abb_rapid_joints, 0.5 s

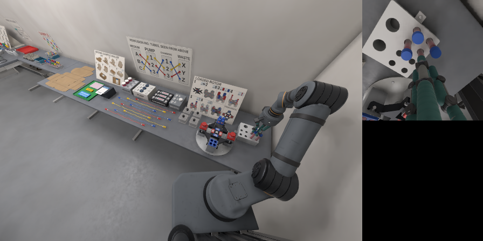R joints 77 -44 41 97 -13 49 -9, 430 -367 932, 0 0 -100, -59 -81 0, 19. Torso joints 806. Base. Camera 15 165 1632, 61 -3 -79, -5 -100 0
MoveAbsJ [76.8,-44.1,40.7,97.4,-12.7,48.7,-9.4], vmax, fine, tool0;
g_MoveTo 19.4;
Set_torso [805.8];
Set_base [0.0,0.0,0.0];

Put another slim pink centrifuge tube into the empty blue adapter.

MoveAbsJ [74.3,-41.7,29.3,93.5,-18.4,67.2,-14.9], vmax, fine, tool0;
g_MoveTo 13.7;
